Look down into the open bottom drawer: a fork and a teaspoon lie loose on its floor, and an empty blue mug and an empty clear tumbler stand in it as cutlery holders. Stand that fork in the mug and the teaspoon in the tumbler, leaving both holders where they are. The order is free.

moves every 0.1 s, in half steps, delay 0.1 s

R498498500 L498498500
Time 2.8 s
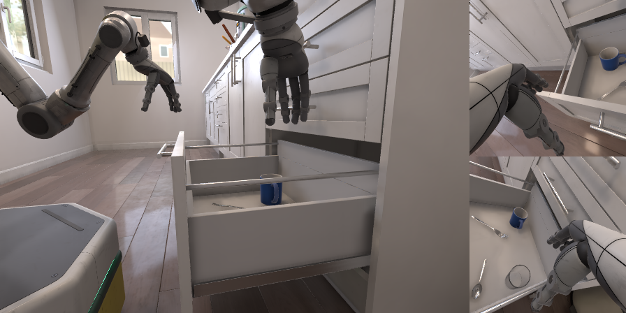C510 R519501357500600500555500584104t509490633i525612635m507613635r489613631e485440251 L441493434500600500445500416104t509510633i525388635m507387635r489387631e361499418

Ri499500500m500498500
Ri497500500m499479498r500489501
Ri494500500m498453484r499455493
Ri493500499m500441458r499437468
Rm501457454r500446443
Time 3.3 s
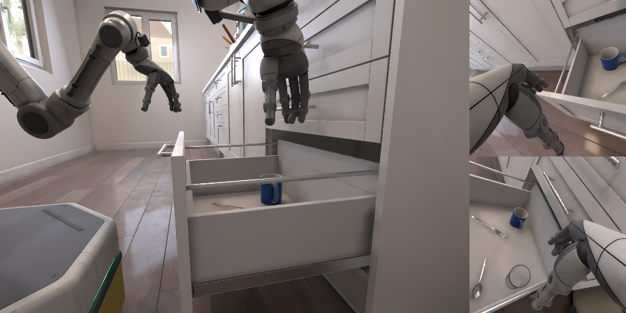C510 R519501357500600500555500584089t509490633i520612635m505577627r488583630e485440251 L441492434500600500445500416104t509510633i525388635m507387635r489387631e361499418

Rm502482466r501475449
Rm501496486r501494476
Rm500499493r501499493
Rm500500495r501500497
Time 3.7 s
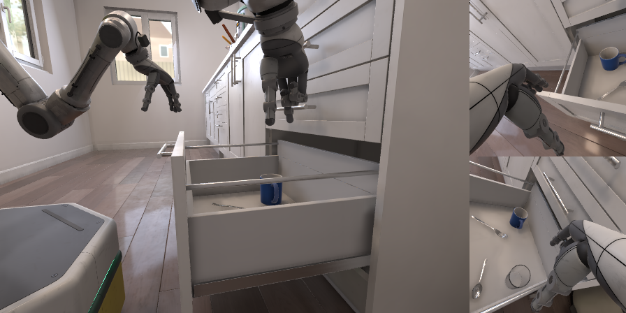C510 R519501357500600500555500584074t509490633i517612634m507547585r489543575e485440251 L441492434500600500445500416104t509510633i525388635m507387635r489387631e361499418

hold
hold
R499472514498502508500t500504501i499492502r500500499
R499446532495504516500t501508501i499489502
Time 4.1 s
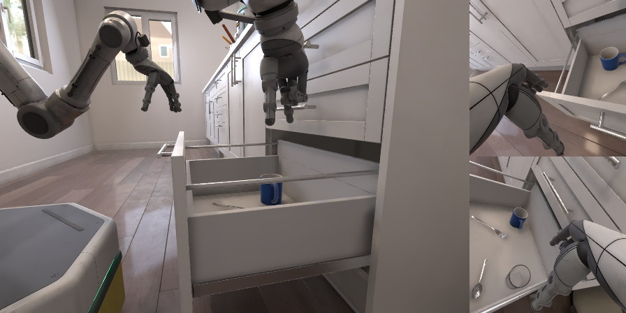C510 R519501358499600500555501584074t509490633i517612634m507547580r490543572e485440251 L441492434500600500445500416104t509510633i525388635m507387635r489387631e361499418

R490438558491506518500t502510500i500487501
R477444577485510519500t502511500i500488499
R471458585483514515500t501509500i500490497
R467478585484516509500t502510497i500491493
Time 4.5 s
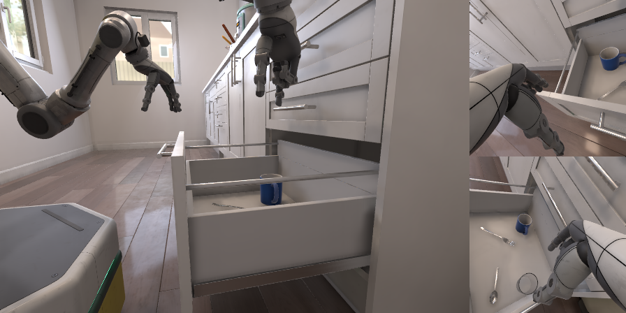C510 R515489371485599492559516579053t511502634i516595635m507547580r490543571e500430264 L441492434500600500445500416104t509510633i525388635m507387635r489387631e361499418

R460498589486518503500t502510494i500491491
R456510594488518500500t502510490i500490491
R454526594490516496500t503510491i500496495
R452540588494514490500t501504495i500496498
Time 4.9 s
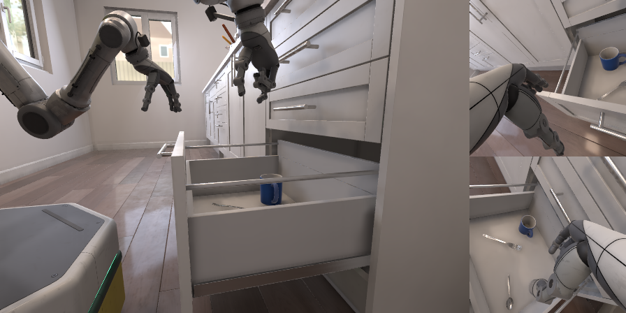C510 R507490390481597483569525568033t514515626i516582625m507547580r490543571e512440290 L441492434500600500445500416104t509510633i525388635m507387635r489387631e362499418

R457554578501510486500t500502497
R461566569507508486500t500500499 L500498498
R470578559513504486500t500501499
R478588549517500485500t500503500
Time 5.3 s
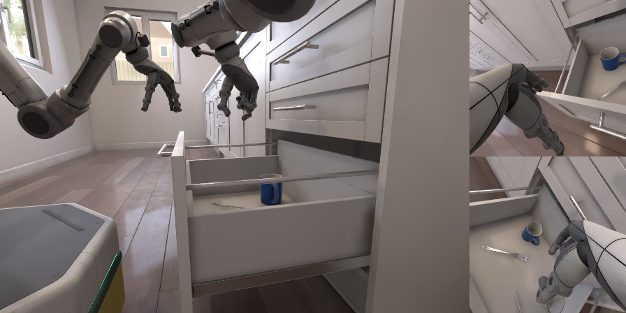C510 R498506409489598486576517562029t514519622i517580624m507547580r490543571e508463315 L441492434500600500445500416104t509510633i525388635m507387635r489387631e362499418

R489596538519496487500t500501501i500498499
R497600530522490491500t500504500i501495498m500500498r500500499
R509600522524486495500t500501500i500500499m500499500r499500500e467538465 L498500500
R519602517522482499500i500499500m500499500e473526463
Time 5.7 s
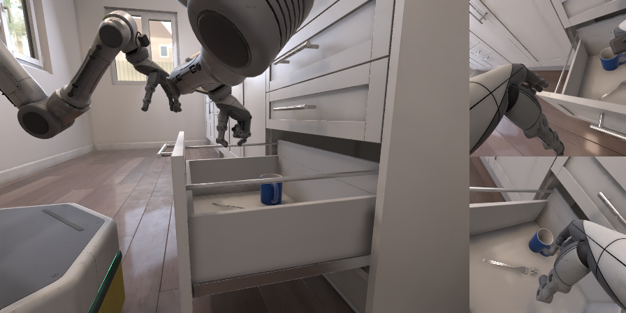C510 R497525417496600498574504567025t515521622i517577622m507547579r490543571e502473315 L441492434500600500445500416104t509510633i525388635m507387635r489387631e362499418

R529602515520478507500i499503501m500500501r500500501e479518469
R537596513520476513500e489510480 L498498500
R540582510515476515500
R536562507509480514500t500501500
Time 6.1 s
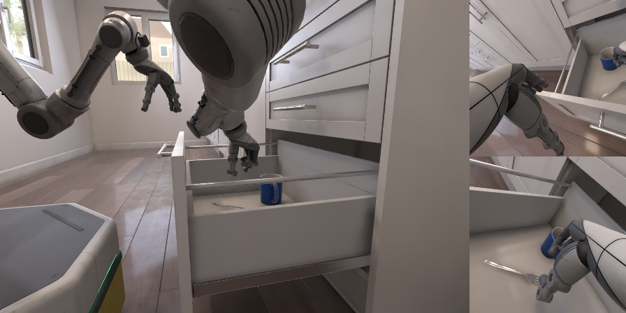C510 R503547421489599509562500579026t515521622i517579623m507547580r489543572e498477311 L441493434500600500445500416104t509510633i525388635m507387635r489387631e361499418

R524532505508490508500
hold
R504498494502500500500
R502498496
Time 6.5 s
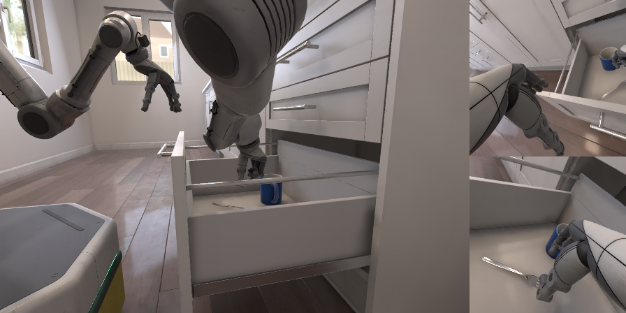C510 R507553423483598511556500583025t515522622i517580623m507547580r489543572e499476312 L441492434500600500445500416104t509510633i525388635m507387635r489387631e362499418

hold
hold
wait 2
R498496498
hold
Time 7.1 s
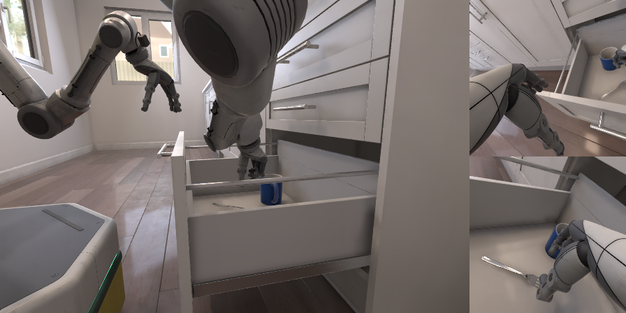C510 R507553422483598512556500583025t515522622i517580623m507547580r489543572e499476311 L441493434500600500445500416104t509510633i525388635m507387635r489387631e362499418

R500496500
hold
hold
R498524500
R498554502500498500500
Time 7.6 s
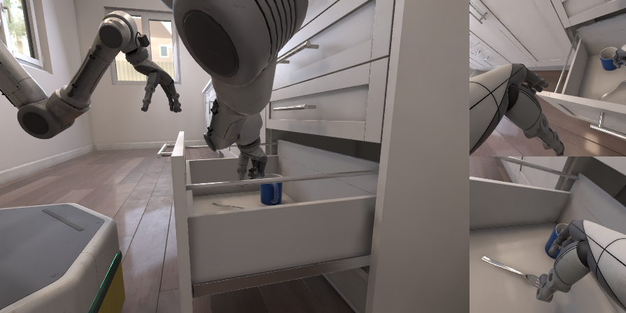C510 R507553422483598512556500583025t515522622i517580623m507547580r489543572e499476311 L441493434500600500445500416104t509510633i525388635m507387635r489387631e362499418

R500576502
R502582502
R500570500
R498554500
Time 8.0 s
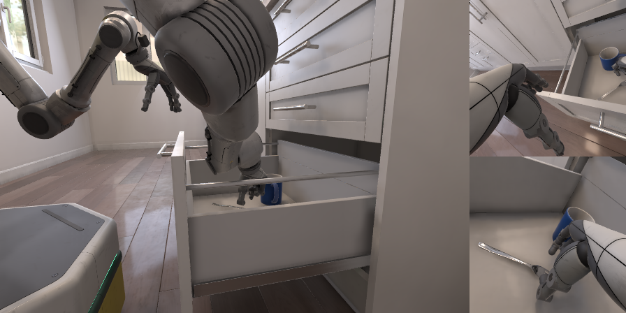C510 R507570423482598511555500583025t515522622i517580623m507547580r489543572e493483316 L441493434500600500445500416104t509510633i525388635m507387635r489387631e362499418

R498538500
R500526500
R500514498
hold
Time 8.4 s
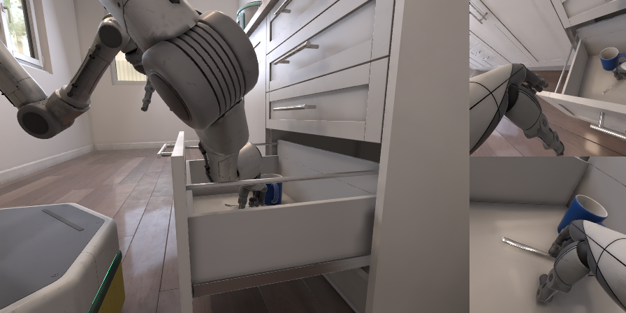C510 R507577423483598512555500583026t515521621i517579623m507547580r489543572e488488319 L441492434500600500445500416104t509510633i525388635m507387635r489387631e362499418

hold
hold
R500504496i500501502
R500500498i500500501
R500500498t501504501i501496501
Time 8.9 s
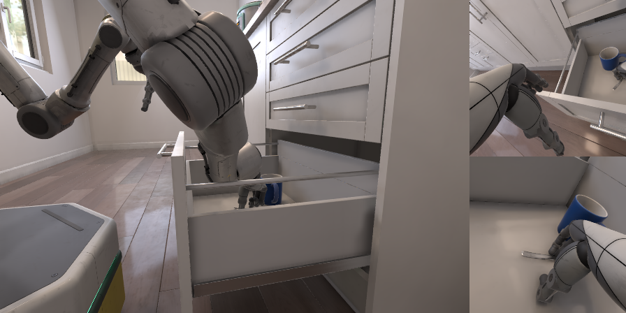C510 R507577423483598512555500583025t515522621i517579623m507547580r489543572e488488319 L441493434500600500445500416104t509510633i525388635m507387635r489387631e362499418

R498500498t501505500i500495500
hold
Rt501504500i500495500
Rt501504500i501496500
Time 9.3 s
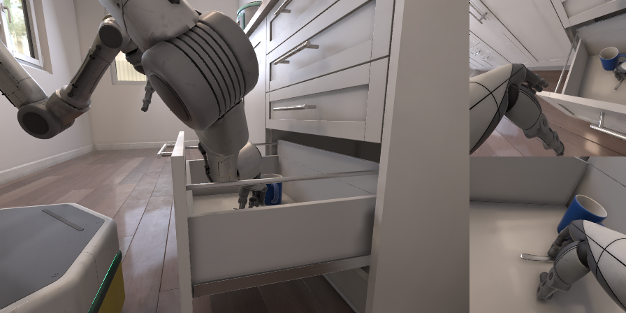C510 R507577423483598512555500583019t516526622i517575623m507547580r489543572e488488319 L441493434500600500445500416104t509510633i525388635m507387635r489387631e362499418

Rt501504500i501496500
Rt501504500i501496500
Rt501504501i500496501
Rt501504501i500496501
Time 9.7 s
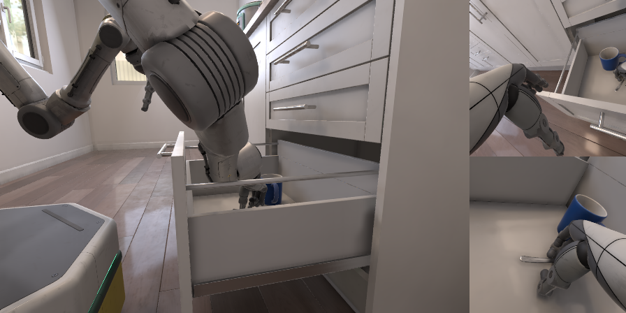C510 R507577423483598512555500583013t516530622i518571623m507547580r489543572e488488319 L441493434500600500445500416104t509510633i525388635m507387635r489387631e362499418

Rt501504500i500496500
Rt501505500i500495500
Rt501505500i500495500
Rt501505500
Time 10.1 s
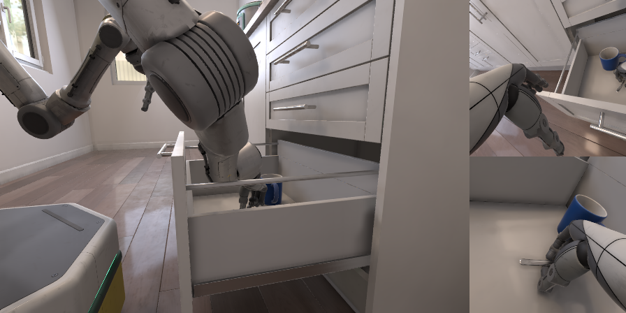C510 R507577423483598512555500583006t517535622i518567623m507547580r489543572e488488319 L441493434500600500445500416104t509510633i525388635m507387635r489387631e362499418

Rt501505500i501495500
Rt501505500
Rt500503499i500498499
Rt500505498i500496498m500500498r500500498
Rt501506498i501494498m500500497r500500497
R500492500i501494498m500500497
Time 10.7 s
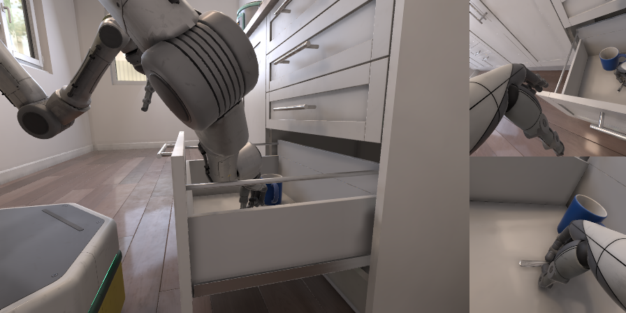C510 R507577423483598512555500583000t518540622i519563623m507547580r489543571e488488319 L441493434500600500445500416104t509510633i525388635m507387635r489387631e362499418

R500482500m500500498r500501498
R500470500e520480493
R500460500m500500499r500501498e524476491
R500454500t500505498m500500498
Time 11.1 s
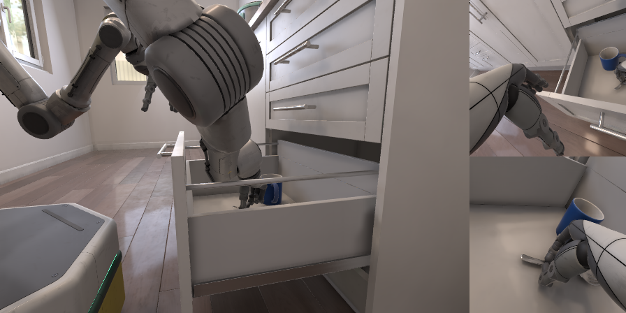C510 R507574423483598512555500583000t518542622i519561623m507547576r489544568e490486318 L441493434500600500445500416104t509510633i525388635m507387635r489387631e362499418

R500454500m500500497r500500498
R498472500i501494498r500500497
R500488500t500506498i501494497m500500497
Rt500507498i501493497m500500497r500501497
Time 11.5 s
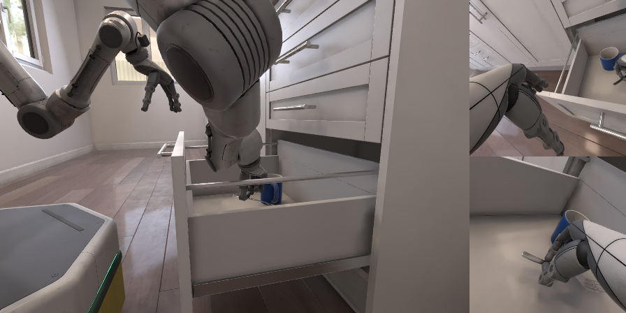C510 R507565423483598512556500583000t518542622i519561624m507547574r489544565e494482315 L441493434500600500445500416104t509510633i525388635m507387635r489387631e362499418

Rt501507497m500500497r500501497
R500494500i501492496m500500497
R502472504508502504500
R504448510516504511500t500505498i501494497m500501498r500501499
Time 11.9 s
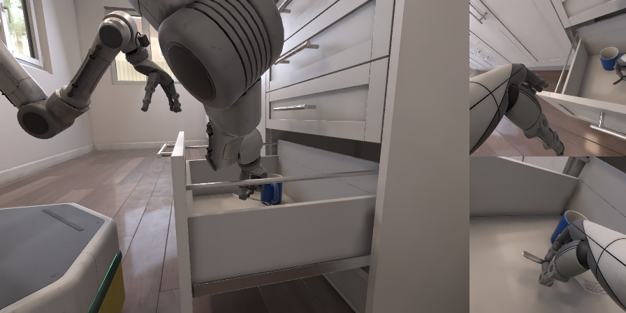C510 R507565423483598512555500583000t518543622i519561624m507547570r489545562e494482315 L441493434500600500445500416104t509510633i525388635m507387635r489387631e362499418

R507428516521506515500i501495498m500501500r500501500
R509418520525508519500m500501502r500500501
R509420520527510519500
R509424520527510519500m500500503r500499503
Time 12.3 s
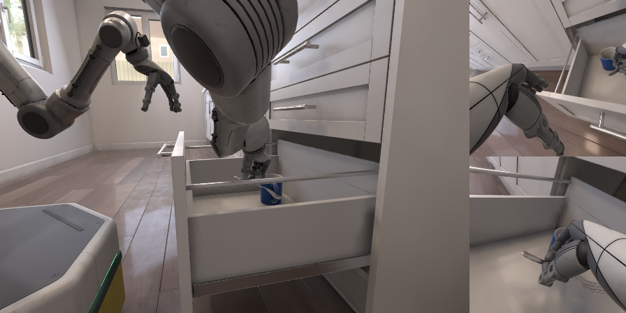C510 R508551427473592527559494580000t518543622i519561624m507548569r489546562e496478310 L441493434500600500445500416104t509510633i525388635m507387635r489387631e361499418

R509432522527510519500m500499503
R509438522529510519500
R509444522529510519500r500499501
R509450522529508519500
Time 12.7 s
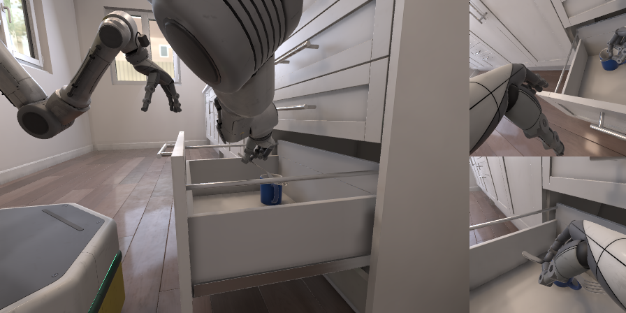C510 R510535433463580548567487573000t518543622i519561624m507547573r489545564e495478306 L441493434500600500445500416104t509510633i525388635m507387635r489387631e361499418

R507456524529508519500
R507460522527510519500
R507464522527510519500
R507470522529510519500
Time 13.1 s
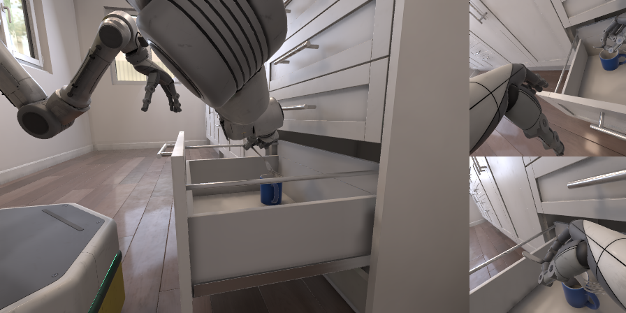C510 R512524439456561566574483565000t518543622i519561624m507547573r489544565e492482306 L441493434500600500445500416104t509510633i525388635m507387635r489387631e362499418

R507478524529510519500
R507484524527510519500
R507490524527510517500
R505496520525510517500
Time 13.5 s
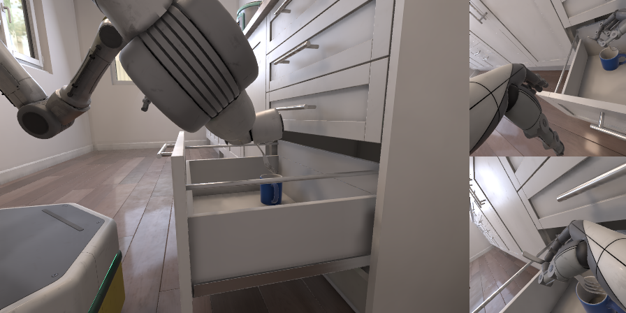C510 R514519444454539580581481556000t518543622i519561624m507547573r489544565e486488310 L441493434500600500445500416104t509510633i525388635m507387635r489387631e362499418

R503500518519508515500
R503500514516506509500m500500499r500501499
R500498506508504504500
R498498502502502502500
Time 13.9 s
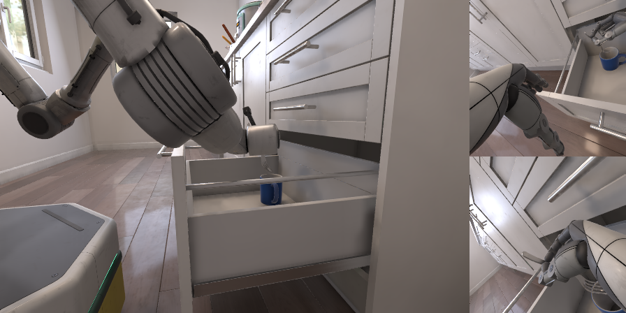C510 R515518449455521587586482548000t518543622i519561624m507547573r489545565e481493316 L441493434500600500445500416104t509510633i525388635m507387635r489387631e362499418

R498498500
hold
R500502498
R504524496
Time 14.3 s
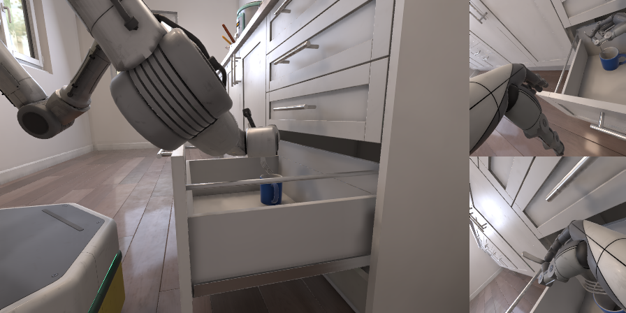C510 R515518449456519588586482547000t518543622i519561624m507547572r489545564e480493316 L441493434500600500445500416104t509510633i525388635m507387635r489387631e362499418

R510548494
R514568495
R514580495e502500546
R512570496m500500501r500499501
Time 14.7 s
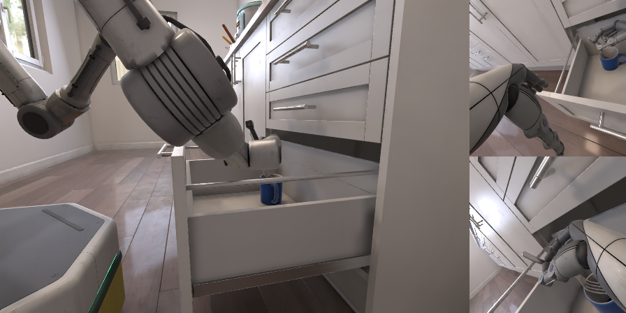C510 R517528448456519588586482547000t518543622i519561624m507547572r489545564e482492320 L441493434500600500445500416104t509510633i525388635m507387635r489387631e362499418

R508554496
R506538496m500500502
R504526498r500500501
R502512498
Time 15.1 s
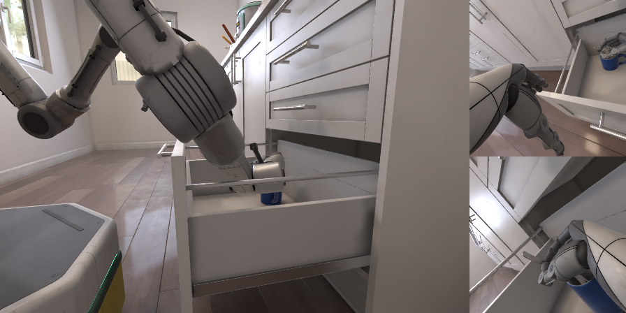C510 R519541447456519588586482548000t518543622i519561624m507547573r489544565e482493329 L441493434500600500445500416104t509510633i525388635m507387635r489387631e362499418

hold
hold
R500498500t501503499i501496498m500500499r500500499
Rt500501500i500499500m500500499r500500499
Rt500499500i500501500m500500501r500500501
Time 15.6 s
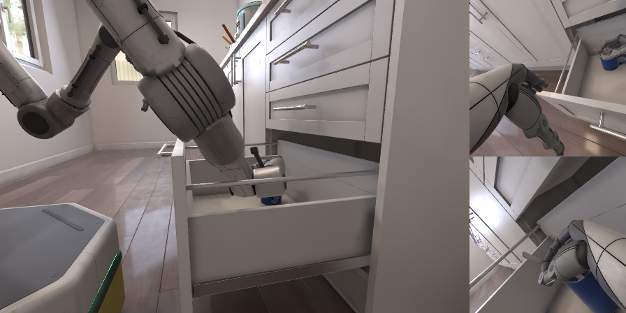C510 R520543447456519588586482547000t518543622i519561624m507547574r489545566e481493331 L441493434500600500445500416104t509510633i525388635m507387635r489387631e362499418

Rm500500501r500500501
Rt500498500i500502500
Rt500498500
Rt499494500i499505500m500500502r500499502
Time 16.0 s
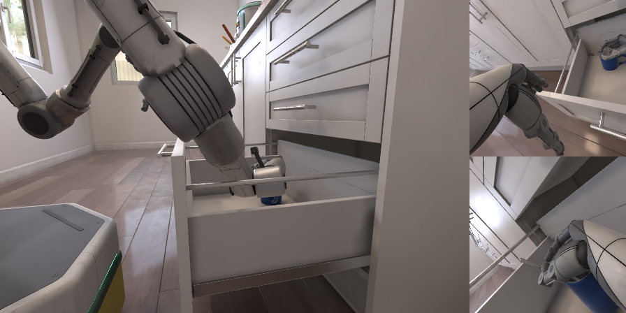C510 R520543447456519588586482547000t518542622i519562624m507547574r489545566e481493331 L441493434500600500445500416104t509510633i525388635m507387635r489387631e362499418

Rt499493500m500499503r500499504
Rm500500502r500499504
Rm500500502r500500503
R500494496m500500502
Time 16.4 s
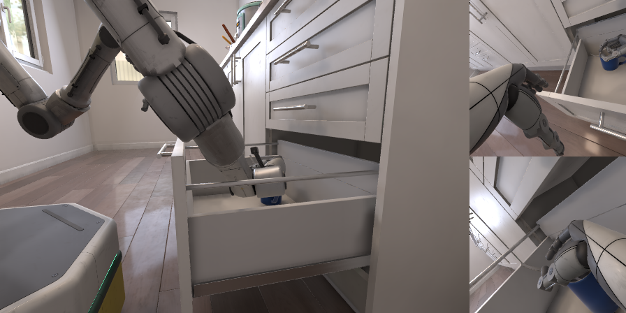C510 R520543447456519588586482547006t517535622i518567624m507546577r489543570e481493331 L441493434500600500445500416104t509510633i525388635m507387635r489387631e362499418

R505480486t499496500i499504499m500500502r500500501
R511466474m500500502
R515458465
R517458465t500499500m499501501
